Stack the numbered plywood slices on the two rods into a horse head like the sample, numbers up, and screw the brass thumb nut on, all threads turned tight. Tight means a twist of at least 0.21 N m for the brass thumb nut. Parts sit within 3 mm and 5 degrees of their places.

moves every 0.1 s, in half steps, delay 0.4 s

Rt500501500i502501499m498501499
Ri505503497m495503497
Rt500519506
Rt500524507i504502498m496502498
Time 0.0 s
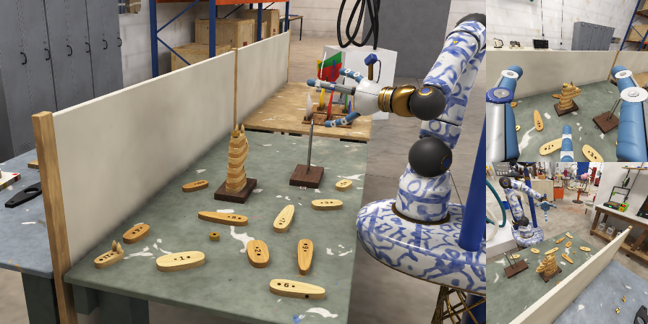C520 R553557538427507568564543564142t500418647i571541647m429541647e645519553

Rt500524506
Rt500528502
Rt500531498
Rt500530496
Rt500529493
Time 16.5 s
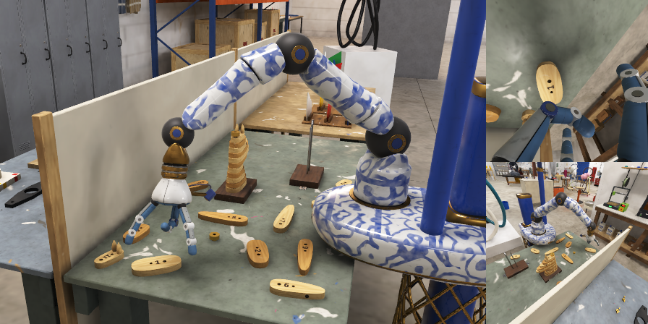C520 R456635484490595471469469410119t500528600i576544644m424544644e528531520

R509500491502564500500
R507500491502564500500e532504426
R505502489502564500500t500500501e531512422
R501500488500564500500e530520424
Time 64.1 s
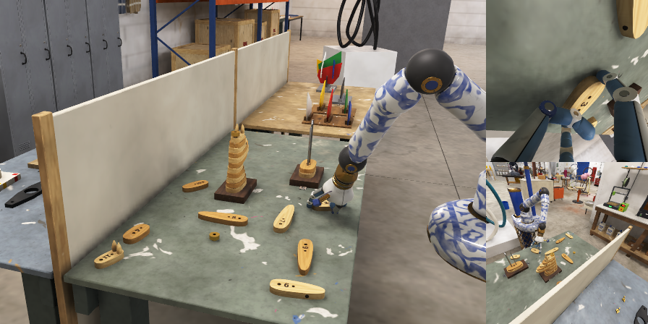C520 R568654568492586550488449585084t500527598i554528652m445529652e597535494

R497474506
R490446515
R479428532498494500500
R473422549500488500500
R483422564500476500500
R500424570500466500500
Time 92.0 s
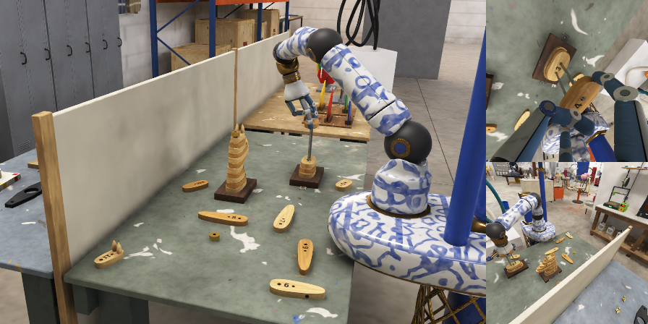C520 R555603638535593491589464472076t500529602i550524650m451524650e552531565

hold
R500500498
R500502498500496500500
R500502498500492500500
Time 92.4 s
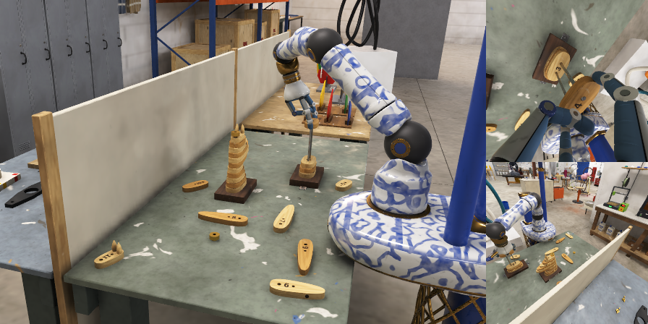C520 R555603638534593491589464472076t500528602i550524650m451524650e553531565

R500502496
R500502498
R500504500500502500500
R500504500500506500500
R502504502500510500500
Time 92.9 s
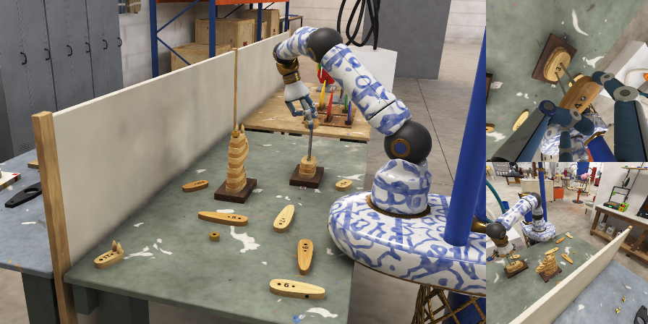C520 R555604637535593492590464474076t500529602i550524650m451524650e552531564

R500502504500510500500
R500502504
R500502502
R498504500500496500500
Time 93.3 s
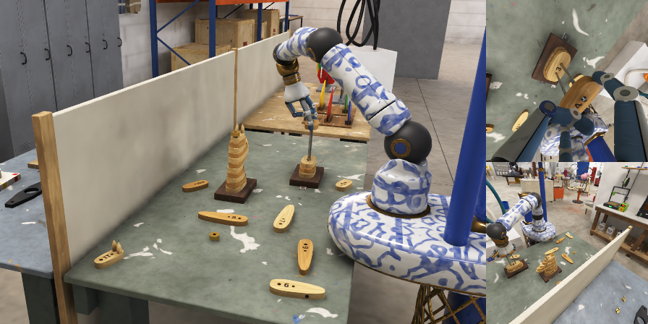C520 R556604637535593491589464473076t500528602i550524650m452523650e552531565

R500504498500494500500
R500502496500496500500
R500500498
hold
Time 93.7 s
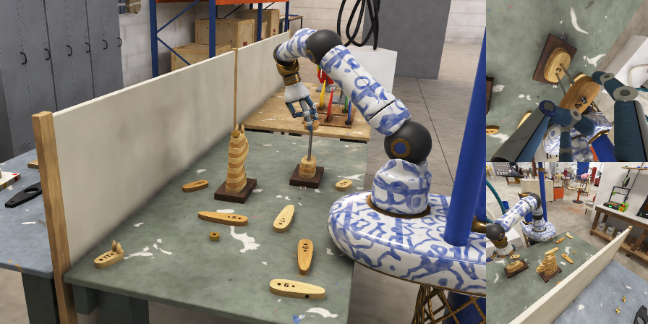C520 R556605638534593490588464469076t500529602i550524650m451524650e552532566

hold
R500524500
R500550500
R500568500
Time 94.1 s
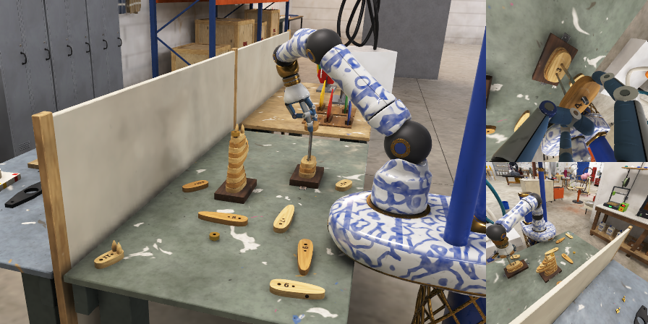C520 R556606637535593491589464472076t500528602i550524650m451524650e552532565

R500578498
R500582498
R500576500
R500562500
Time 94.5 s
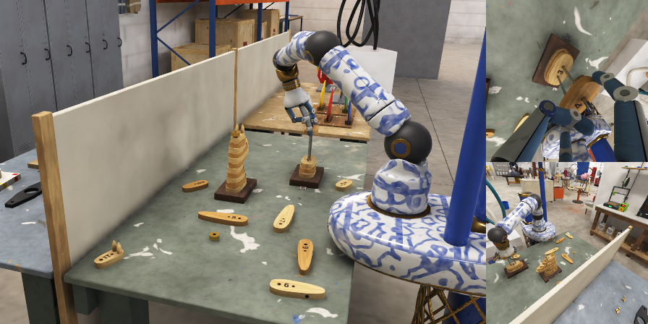C520 R556609637534593491589464472076t500529602i550524650m451524650e551533566

R500544498
R500522498
R500506500
hold
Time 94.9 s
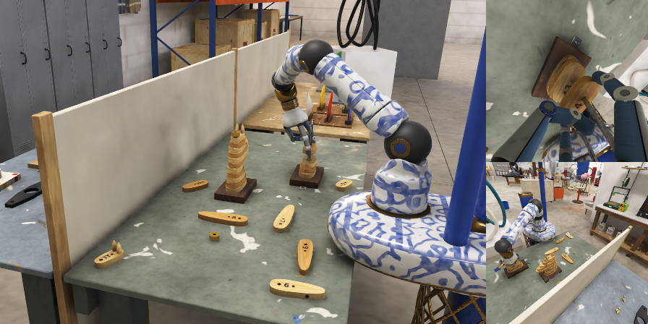C520 R556629638535593491589464472076t500528602i550524650m451524650e548540569

hold
Ri509505500m491505500
Ri513508498m487507498
Ri516510497m484509497
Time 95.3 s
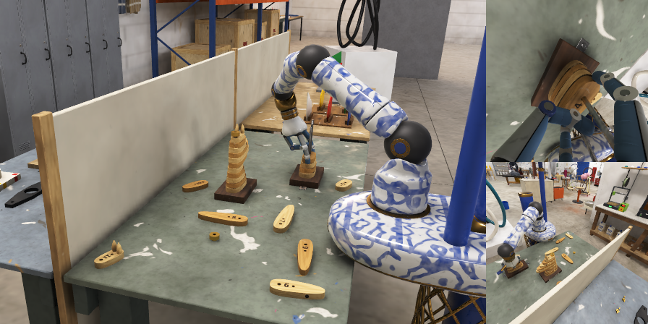C520 R556635637535593491589464472076t500529602i550523650m452524650e547543570

Ri514509496m487509497
Ri504505498m495506498
Ri498502499m501503499
Rt500499497i496501499
Rt500499498i497501500
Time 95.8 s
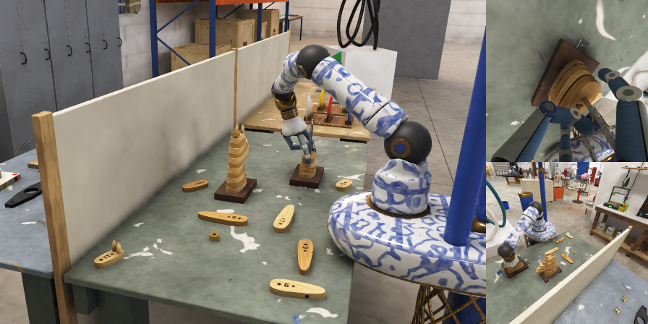C520 R555635637535593491589464472092t500528602i561530649m441530649e547543570

Rt500499498i498501500m501500500
Rt500499498i499500500
Rt500499498
hold
R498496500
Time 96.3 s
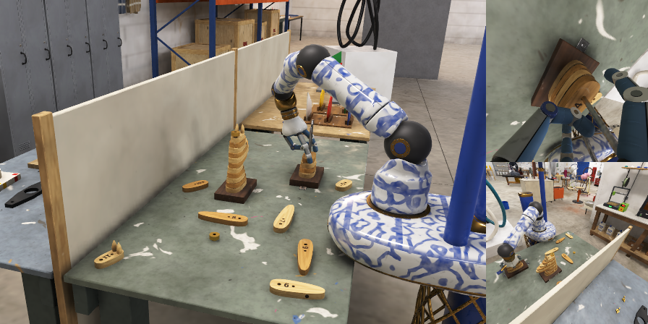C520 R556635637535593491589464472097t500527600i562535647m438535647e547543570

R486482504
R473464507t500501501
R467442508
R468422506
R476412501t500501502
R481410496t500500501
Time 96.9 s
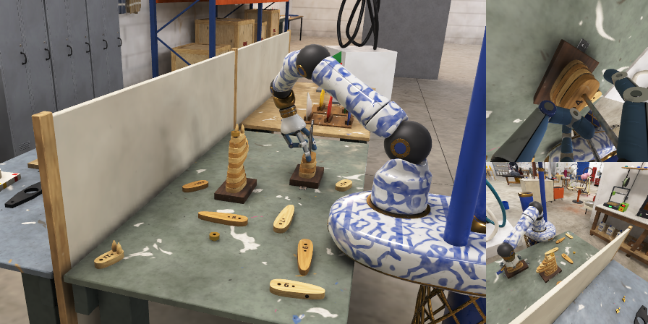C520 R553632638534593491589464472096t500527598i561535647m438535647e547542570

R487408493t500499498
R493408493
R497410492
R499414492t500499499
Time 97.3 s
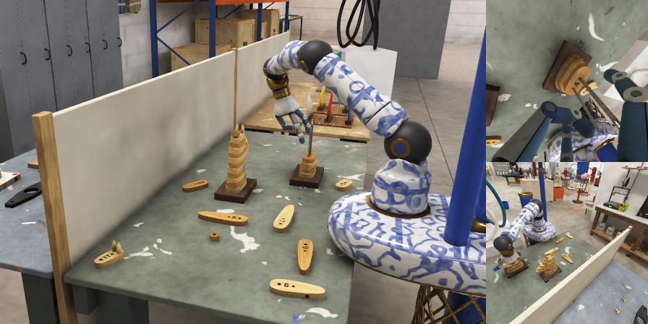C520 R548617639534593491589465472097t500528600i561535647m438535647e548539568

R501430494
R504450496
R502474498t500501500
Rt500501501
